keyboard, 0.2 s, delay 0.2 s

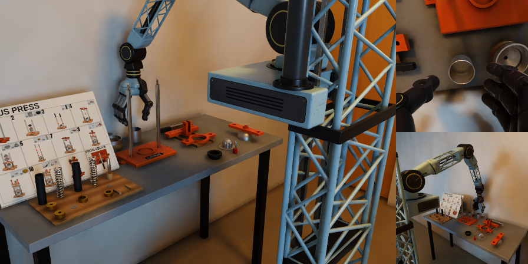R -266 521 1623, -2 100 -1, -83 -2 -56, 76, tips 0 -51 176, 30 48 178, 0 48 178, -30 48 178. Base. Camera 629, 0 34 94, 100 -1 0

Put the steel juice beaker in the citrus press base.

> a1 f20 x1
